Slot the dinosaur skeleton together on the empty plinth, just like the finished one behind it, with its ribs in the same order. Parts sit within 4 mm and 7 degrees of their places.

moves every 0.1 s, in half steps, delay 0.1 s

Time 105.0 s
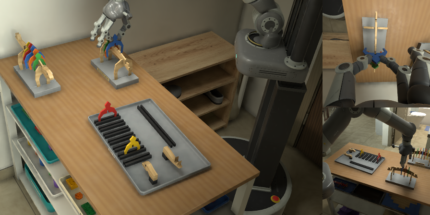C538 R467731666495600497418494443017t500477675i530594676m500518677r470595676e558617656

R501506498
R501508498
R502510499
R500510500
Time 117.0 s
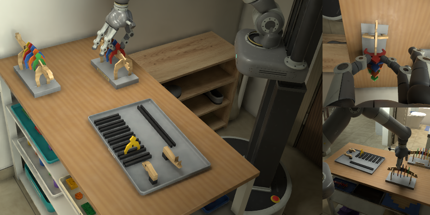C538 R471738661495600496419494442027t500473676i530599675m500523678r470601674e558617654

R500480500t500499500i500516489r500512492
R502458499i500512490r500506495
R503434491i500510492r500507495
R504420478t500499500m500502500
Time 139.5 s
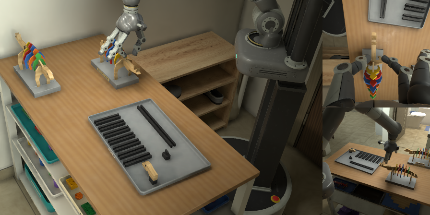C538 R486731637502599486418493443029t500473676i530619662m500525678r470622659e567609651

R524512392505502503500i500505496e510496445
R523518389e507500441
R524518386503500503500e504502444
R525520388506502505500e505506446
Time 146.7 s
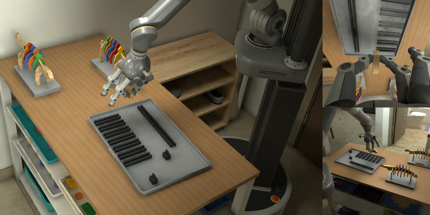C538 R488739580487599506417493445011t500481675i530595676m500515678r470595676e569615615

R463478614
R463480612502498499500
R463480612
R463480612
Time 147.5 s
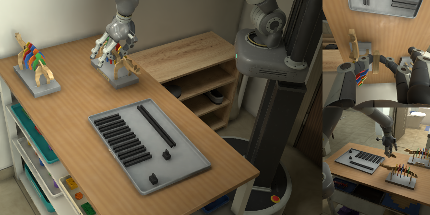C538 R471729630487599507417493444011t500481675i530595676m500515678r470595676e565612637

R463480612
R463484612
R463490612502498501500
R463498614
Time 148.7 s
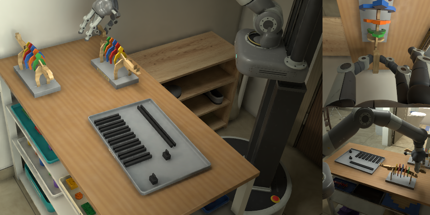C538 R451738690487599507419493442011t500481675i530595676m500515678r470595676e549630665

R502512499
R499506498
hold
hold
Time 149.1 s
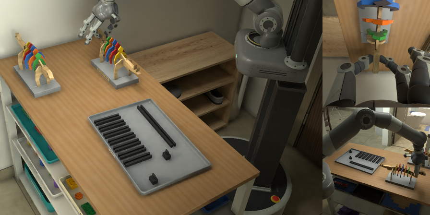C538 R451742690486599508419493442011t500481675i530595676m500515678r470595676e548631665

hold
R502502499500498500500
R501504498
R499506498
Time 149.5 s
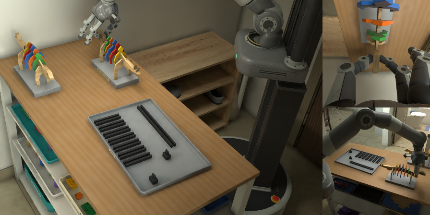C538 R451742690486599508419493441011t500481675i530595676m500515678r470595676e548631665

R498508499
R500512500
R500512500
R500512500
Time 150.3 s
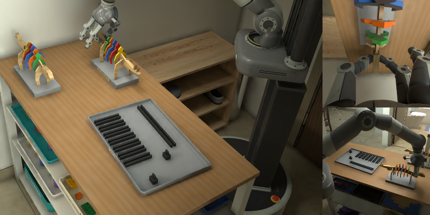C538 R451747690486599507419493441011t500481675i530595676m500515678r470595676e547633665

Re498502492
hold
hold
R501498502499500498500t500511496m500482493
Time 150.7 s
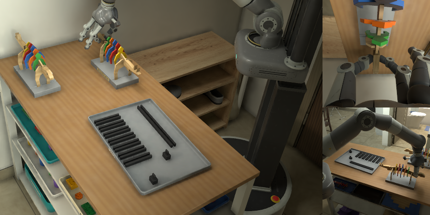C538 R451747689486599507419493441011t500481675i530595676m500515678r470595676e546634664

Rt500505498m500493497
Rt500499500m500501500
Rt500498500m500502500
R500500500t500497500m500502500
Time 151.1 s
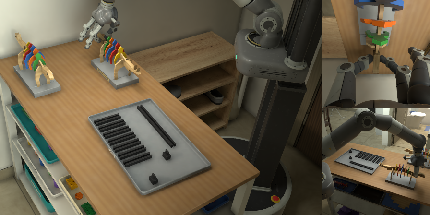C538 R451747690487599507419494441014t500480675i530595676m500517678r470595676e546634665

R500498500t500496500m500503500
R500482500t500493500i500512494m500507499r500512494
R502462499t500495501i500520489m500506500r500517491
R508438498501500502500i500520488r500520488
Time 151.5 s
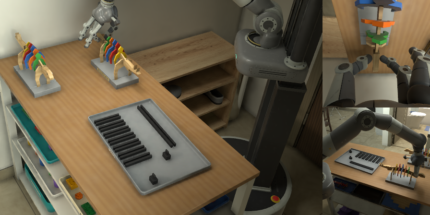C538 R451744690487599507419494441023t500475675i530600674m500522678r470600674e546633665

R516424497i500517488r500516489
R531412493i500512491m500501500r500514490
R545412490i500508493r500509492
R551410489i500504496r500506495
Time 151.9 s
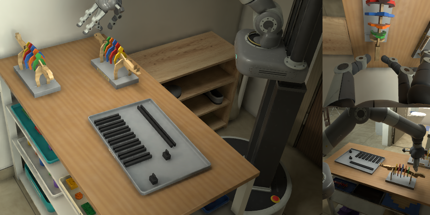C538 R456727688486599507419493441028t500473676i530622659m500524678r470620661e554624663

R548416487i500502498
R539432490
R529450493
R520468496
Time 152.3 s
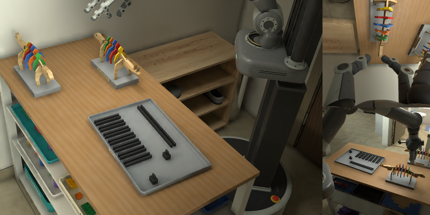C538 R466710686485599508419493441028t500473676i530625657m500525678r470625657e566611660

R511482497
R506492498
hold
R502502499
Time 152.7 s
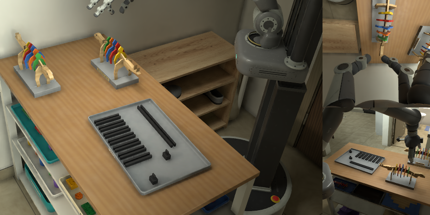C538 R468707686486599507419493441028t500473676i530625657m500525678r470625657e569608660

hold
hold
hold
hold
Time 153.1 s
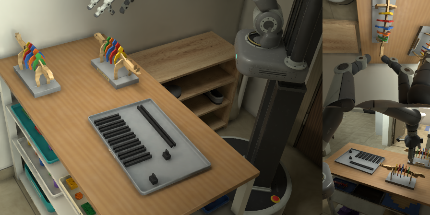C538 R468707686486599507419493441028t500473676i530625657m500525678r470625657e569608660

hold
hold
hold
hold
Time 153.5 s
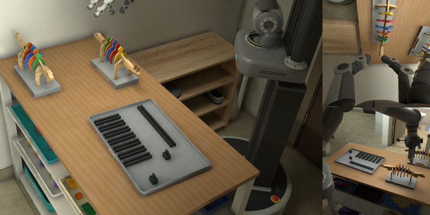C538 R468707686486599507419493441028t500473676i530625657m500525678r470625657e569608660

hold
hold
hold
hold
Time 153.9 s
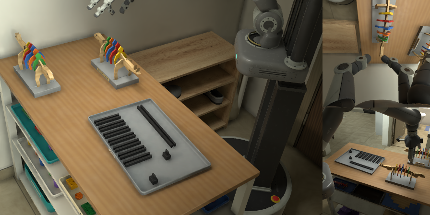C538 R468707686486599507419493441028t500473676i530625657m500525678r470625657e569608660

done
